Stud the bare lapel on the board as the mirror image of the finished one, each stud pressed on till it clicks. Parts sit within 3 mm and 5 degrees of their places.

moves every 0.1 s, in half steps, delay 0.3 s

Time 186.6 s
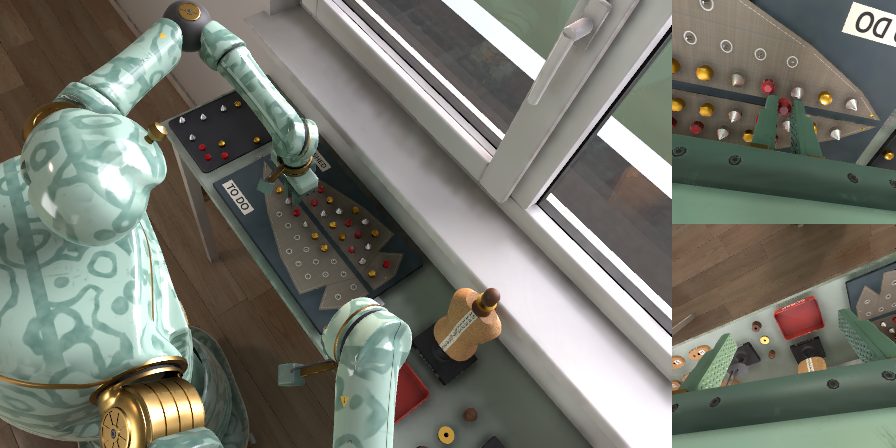C560 R519691292499600500457500590110e509656224 L500752404499600501442499581014e450673450

L560508412499500497500
L551510423
L541514438
L527514462
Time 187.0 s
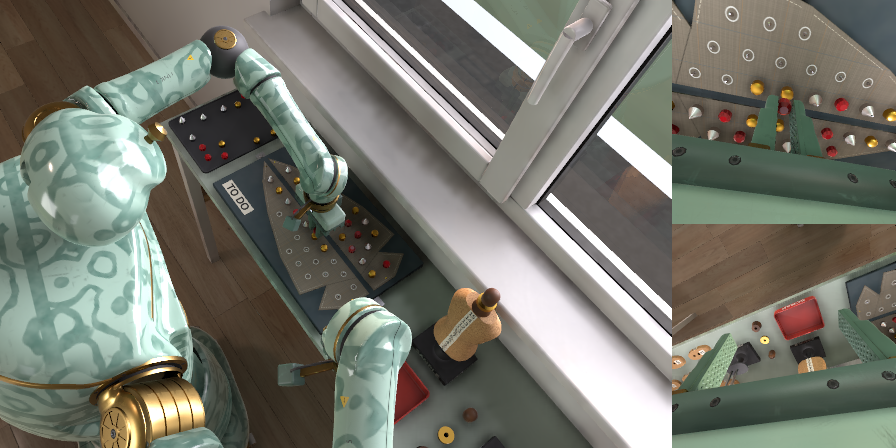C560 R519691292499600500457500590110e509656224 L511752386499600500442499581014e463674439

L512510486
L504504497
hold
hold
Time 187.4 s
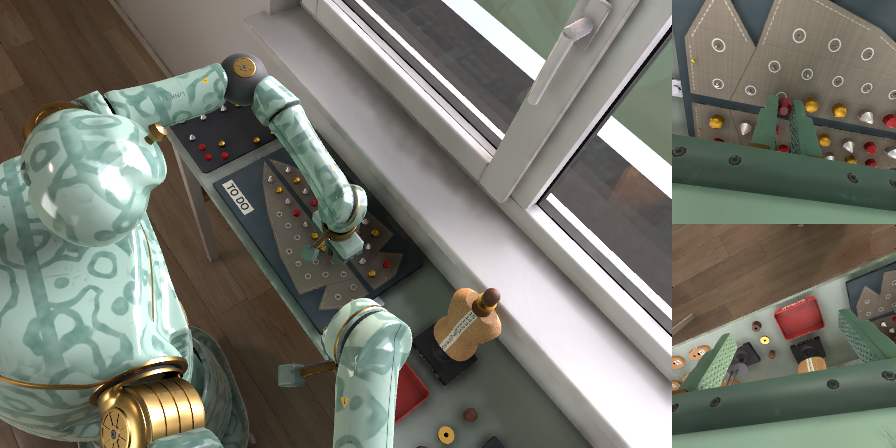C560 R519691292499600500457500590110e509656224 L519755374500600500441500581014e472677426

hold
L497510501
L497518501
L500520500
L500518500
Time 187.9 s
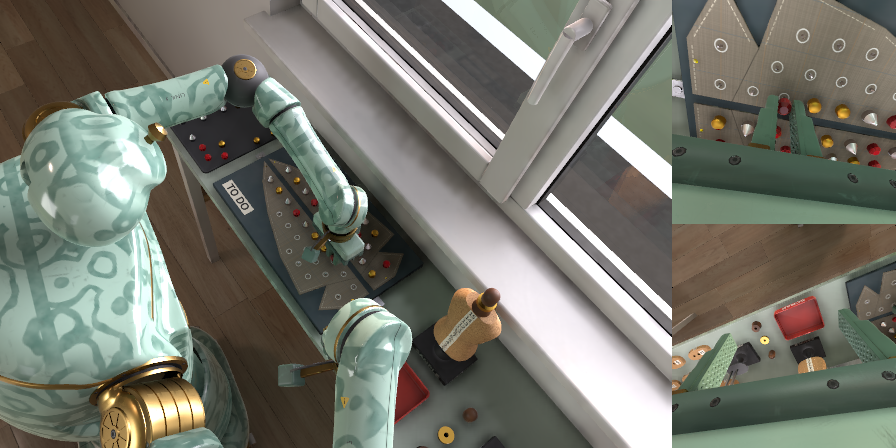C560 R519691292499600500457499590110e509656224 L519756374500600500442500581014e472678425

L500518500
L498518499
L497524501
L497530501
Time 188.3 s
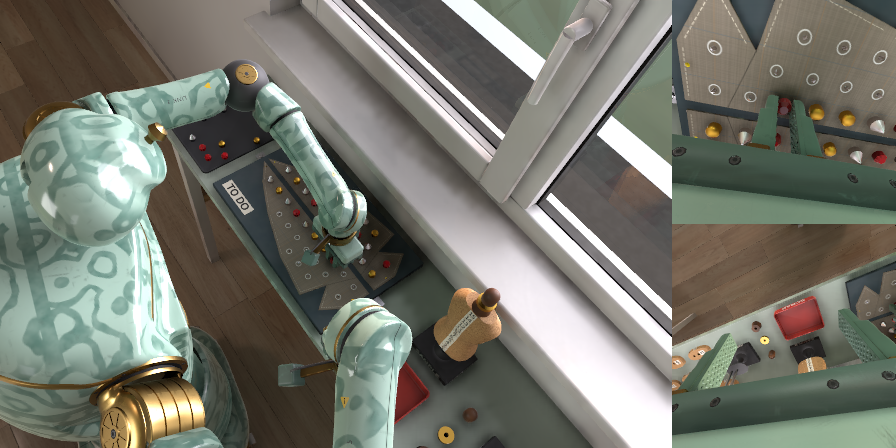C560 R519691292499600500457499590110e509656224 L519760374500600500442500581014e473681425

L496530498
L496526498
L496512498
L496496498
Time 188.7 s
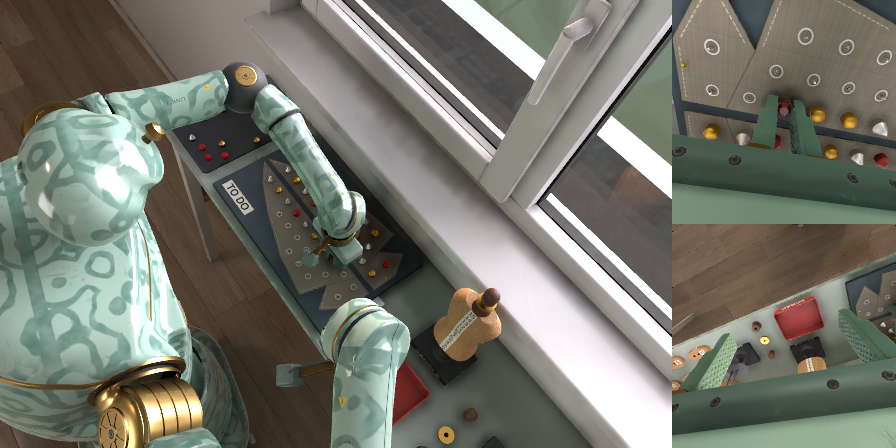C560 R519691292499600500457500590110e509656224 L519761374501600500441501581014e473681425

L496492498
hold
hold
hold
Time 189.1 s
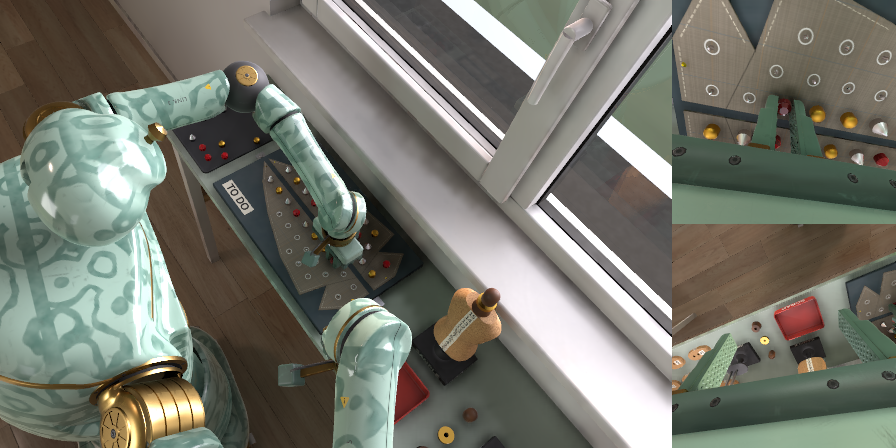C560 R520691292499600500457499590110e509656224 L519761374500600500441500581014e473681425

L498492499499500502511
hold
hold
hold
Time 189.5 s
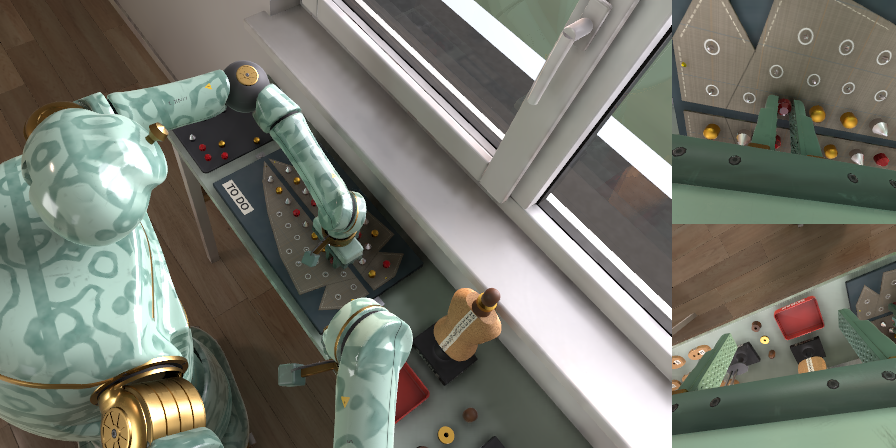C560 R520691292499600500457499590110e509656224 L519761374500600500441500581014e473681425

L500498500
L498492499
L497482501
L493474505
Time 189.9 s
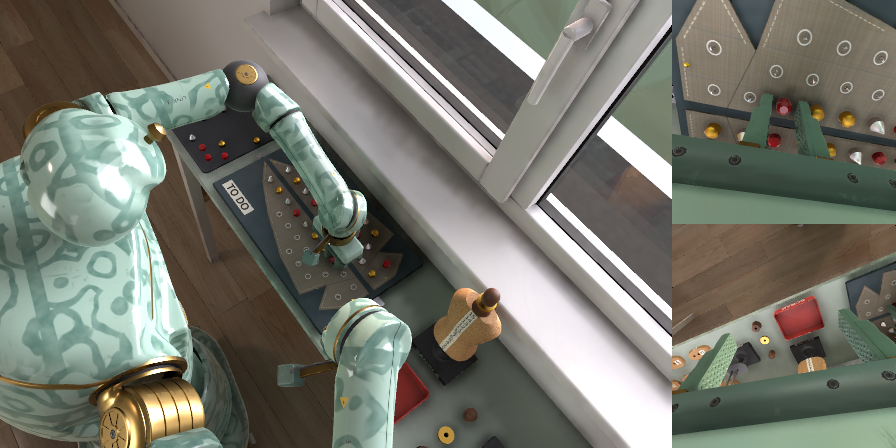C560 R519691292499600500457500590110e509656224 L519760374500600500441500581025e472681425

L484468514
L465470533
L445478553
L432488566
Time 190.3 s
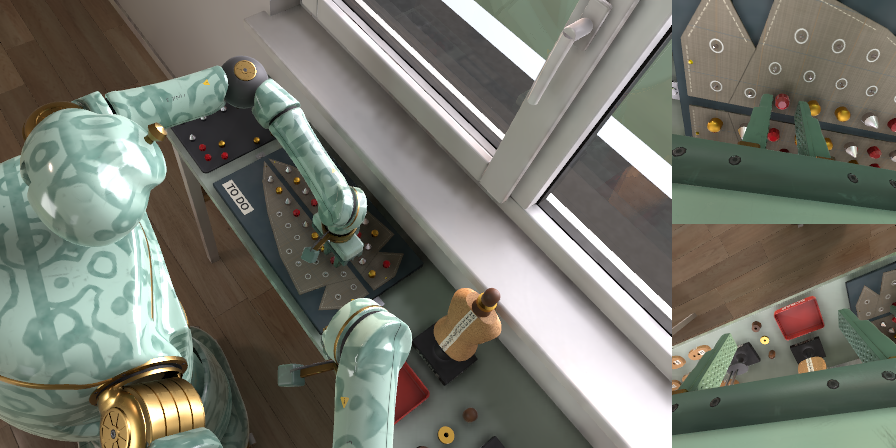C560 R519691292499600500457499590110e509656224 L518755375500600500441500581025e471677427

L424496573
L420500575
L420500575
L420500576
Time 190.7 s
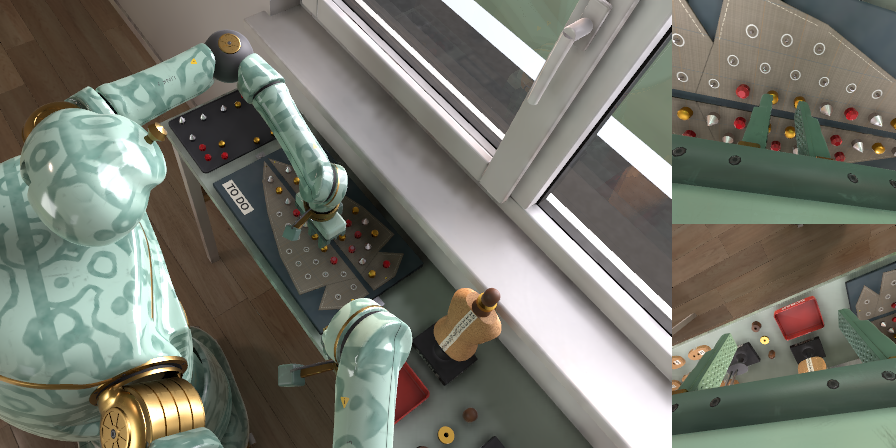C560 R519691292499600500457499590110e509656224 L506751387500600500441500581025e459673442

L420500576
L420502576
L420502576
L418500575
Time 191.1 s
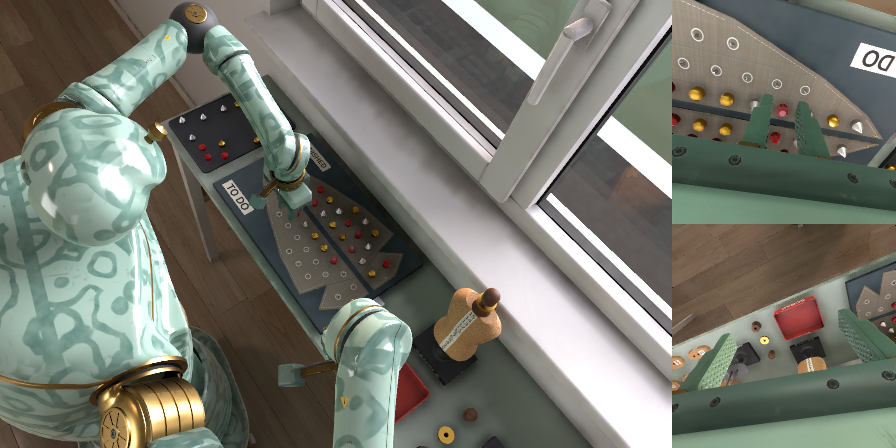C560 R519691292499600500457499590110e509656224 L491751401501600500441501581025e445672453

L420500576
L420500575
L418502575
L417502576501500503500
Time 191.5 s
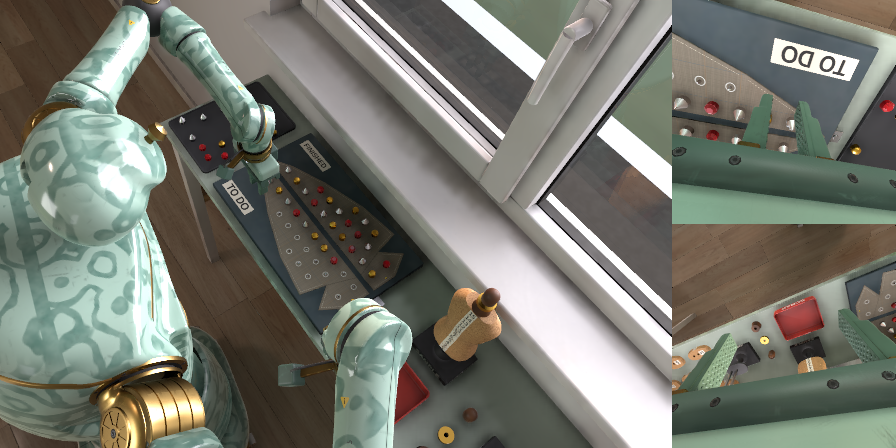C560 R519691292499600500457499590110e509656224 L472751420501600500441501581025e415674464

L419502577
L420504576
L420508576
L421514574
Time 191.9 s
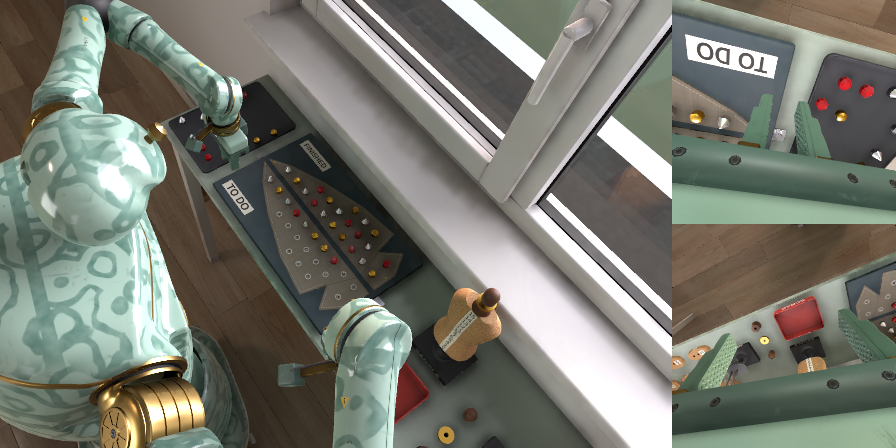C560 R519691292499600500457499590110e509656224 L455751436501600499441501581025e387678463

L426518568501500503500
L445516550e450514470
L465510533e469510482
L483506516e487506491
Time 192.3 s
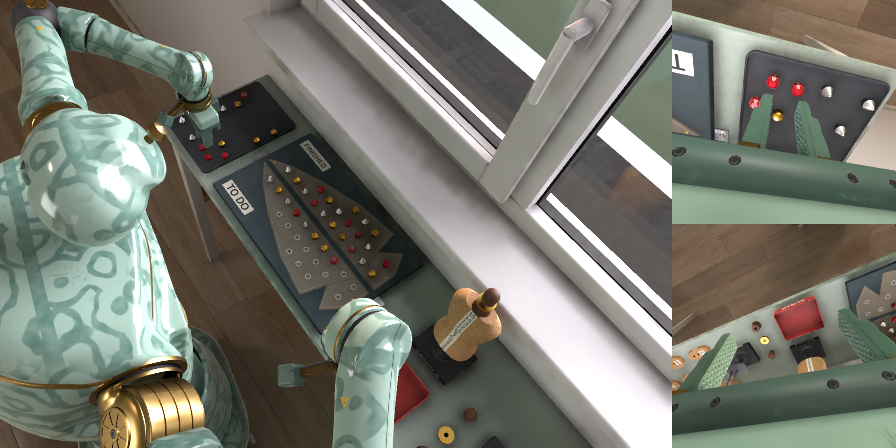C560 R519691292499600500457499590110e509656224 L441753450501600500441501581025e370681457

hold
hold
L500498500
L500502500
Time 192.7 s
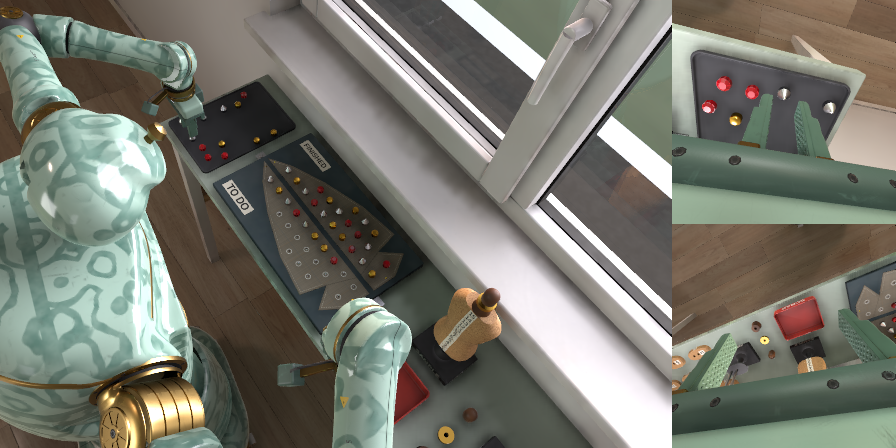C560 R519691292499600500457499590110e509656224 L433756458500600500442500581025e362683453

L500516500
L500530500
L500532500
L498528499
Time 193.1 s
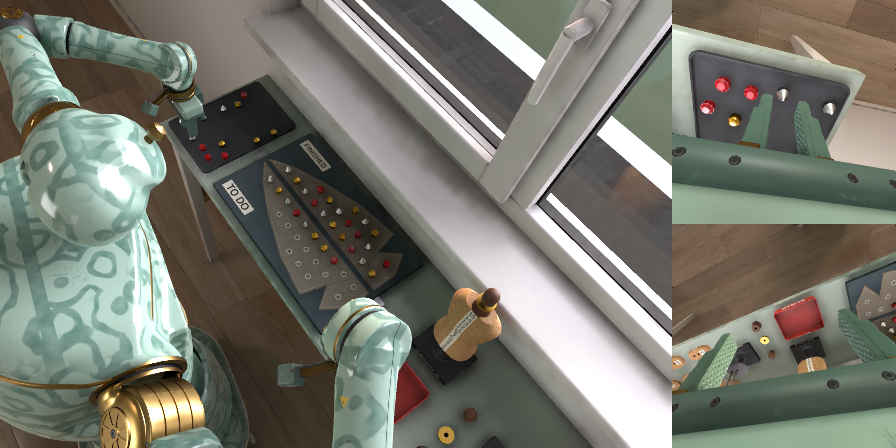C560 R519691292499600500457500590110e509656224 L433756458500600500441500581025e362683453

L498518499
L498510499
hold
hold
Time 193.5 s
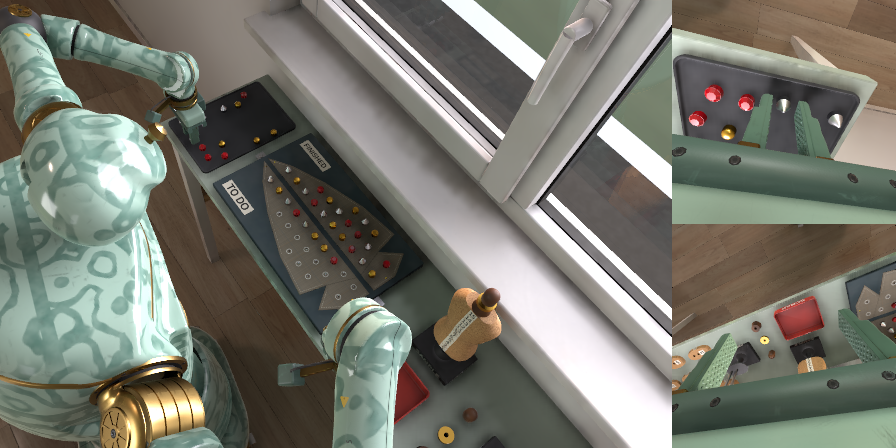C560 R519691292499600500457500590110e509656224 L433763458500600500441500581025e365682454

L500498500500500500475
hold
hold
L500500500
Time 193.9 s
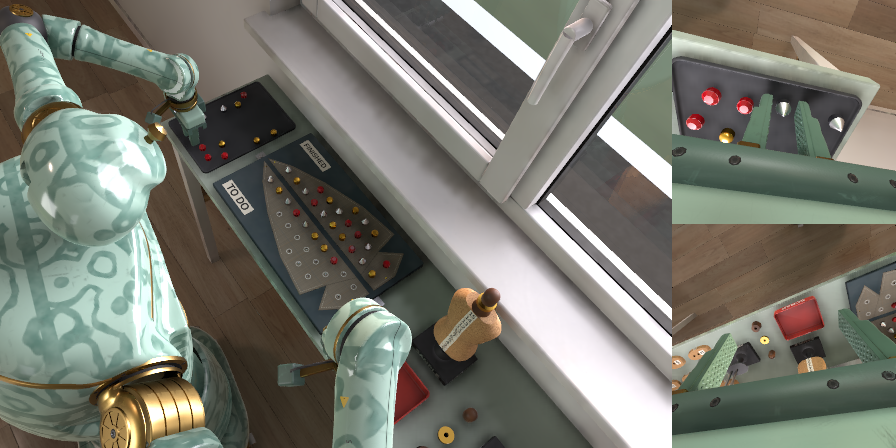C560 R519691292499600500457500590110e509656224 L433764458500600500441500581025e365682454

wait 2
L500486500
L500472500
L505460494
L516452483
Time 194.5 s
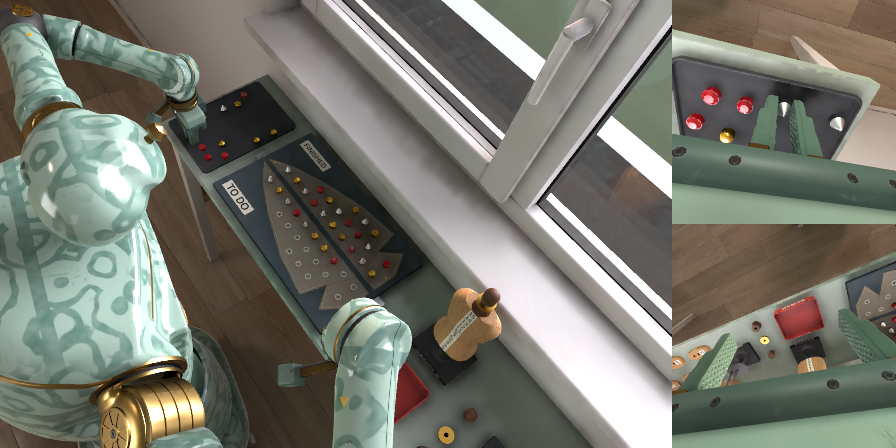C560 R519691292499600500457500590110e509656224 L433764458500600500441500581015e365682454

L536456465
L557468446
L571482433
L577494425
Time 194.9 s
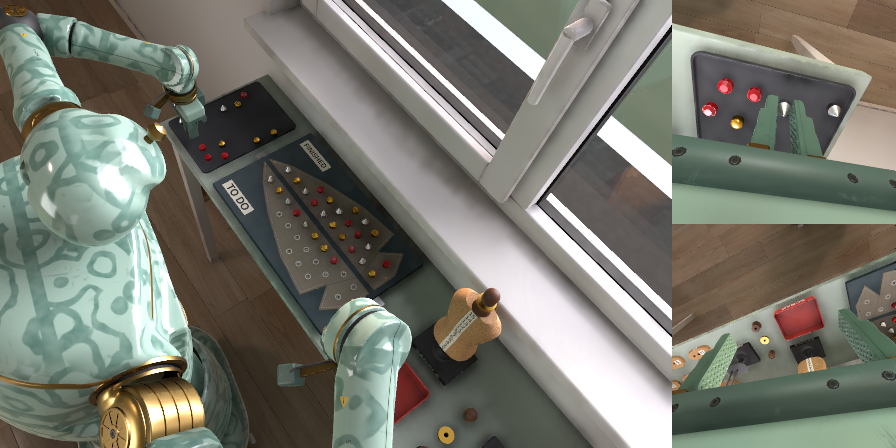C560 R519691292499600500457500590110e509656224 L435754456500600500441500581015e366681455

L578500424499500497500
L579500422e618478525
L579498422e625478516
L580498425e630484502
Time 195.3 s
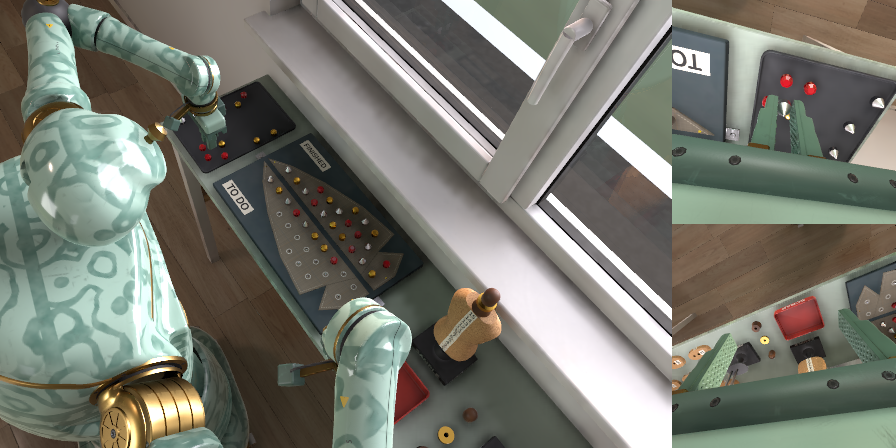C560 R519691292499600500457500590110e509656224 L451751441499600500441499581015e387679463

L579500422e629490491
L579500422e622490483
L579498422499500497500e620492470
L580498425
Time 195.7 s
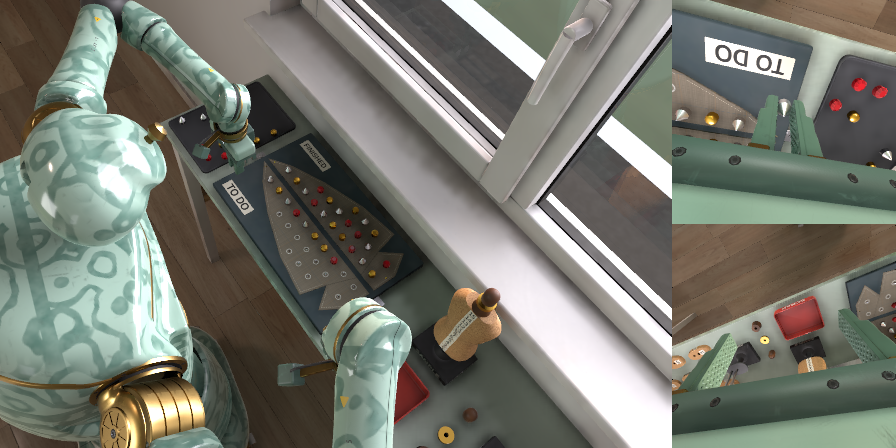C560 R519691292499600500457500590110e509655224 L467752424499600500441499581015e415675464

L580500425
L579500422
L581498423
L581498423
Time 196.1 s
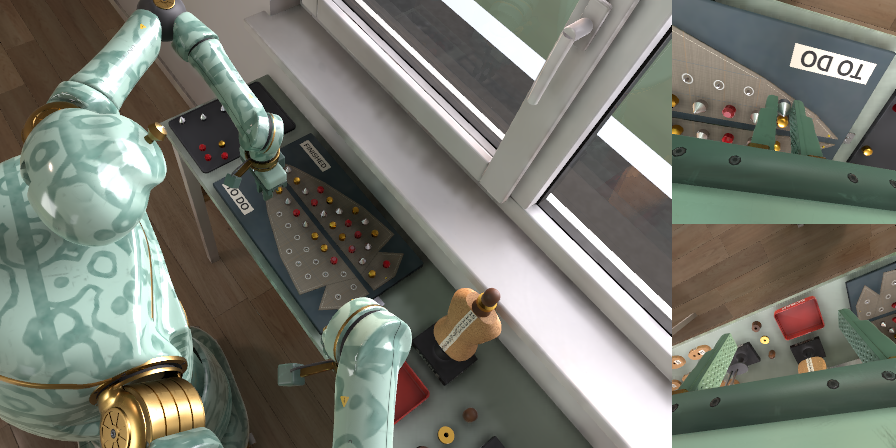C560 R519691292499600500457500590110e509655224 L484751407499600500441499581015e441673456

L580500425
L580500424
L580502424
L577506425
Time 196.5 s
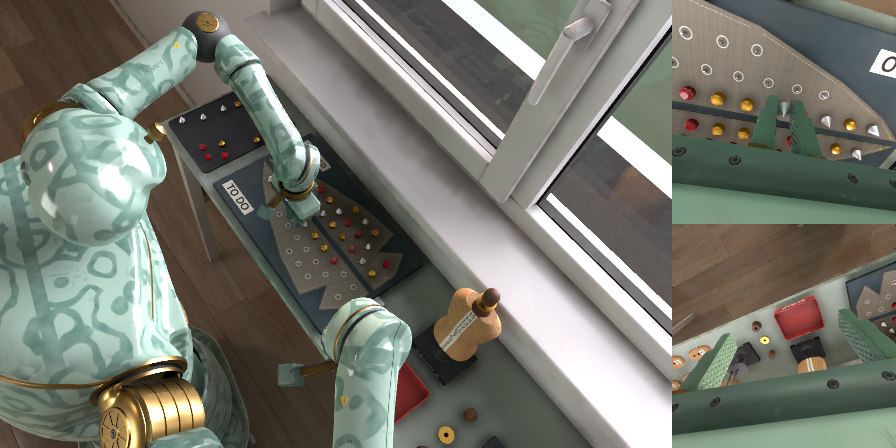C560 R519691292499600500457500590110e509655224 L501752390499600500441499581015e460674441

L568512434
L555514450
L535514471
L517510489
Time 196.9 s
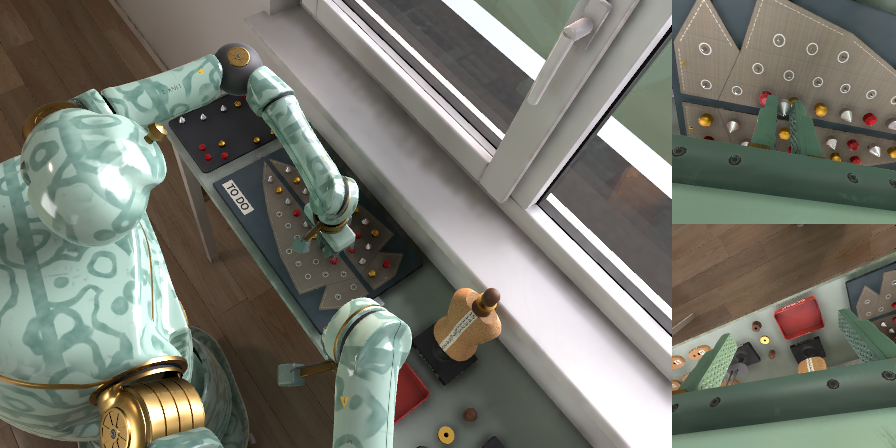C560 R519691292499600500457500590110e509655224 L518753373499600500441499581015e473677423

hold
hold
L501500503
hold
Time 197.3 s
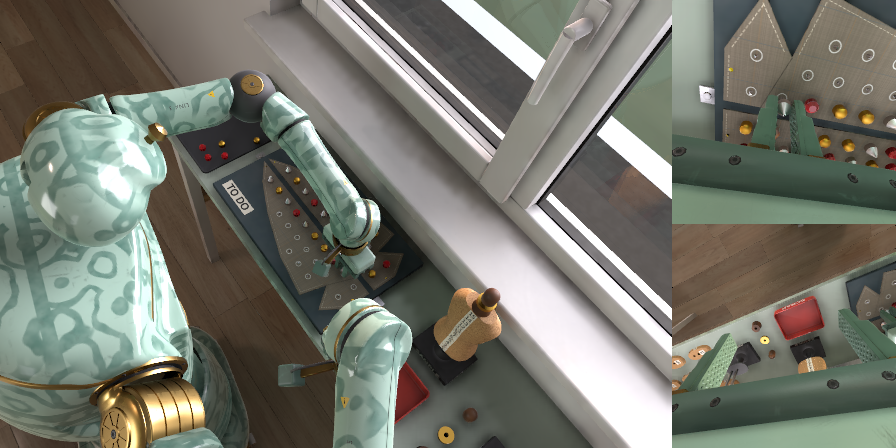C560 R519691292499600500457500590110e509656224 L524755367500600500441500581015e476680418

L500502500
L498508499
L498518499
L498520499
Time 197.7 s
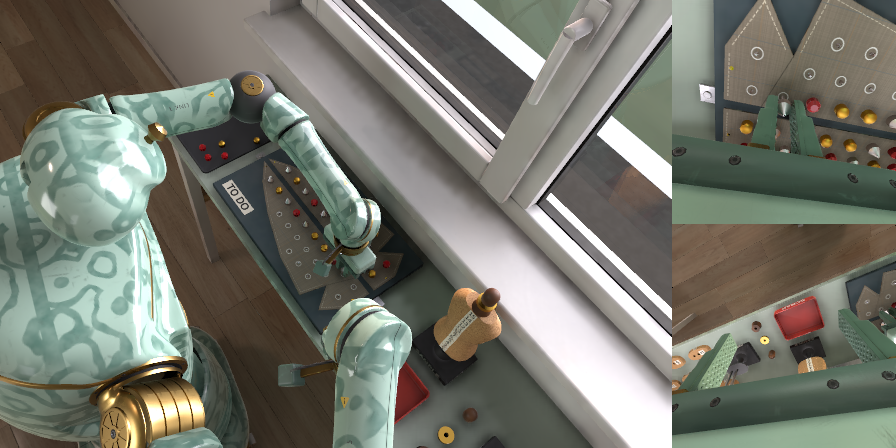C560 R519691292499600500457499590110e509656224 L524756367500600500441500581015e476680418

L500516500
L500516500
L498520499
L497526501
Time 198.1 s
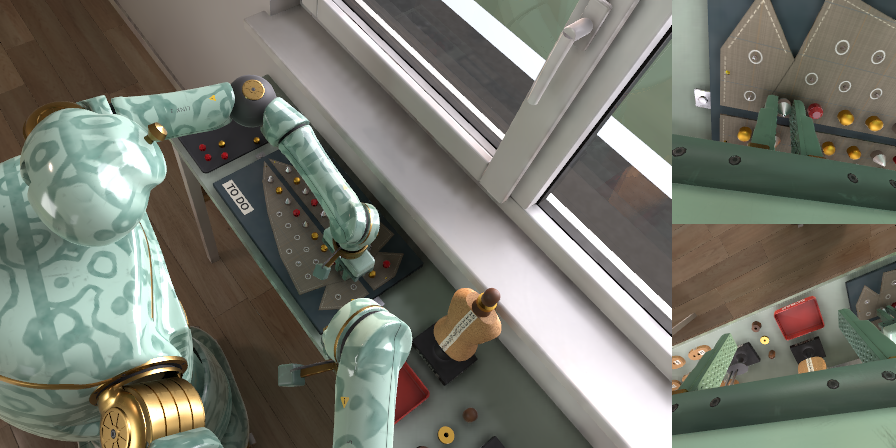C560 R519691292499600500457499590110e509656224 L524759367500600500441500581015e476682417

L499530502
L499528502
L499526502
L499512502
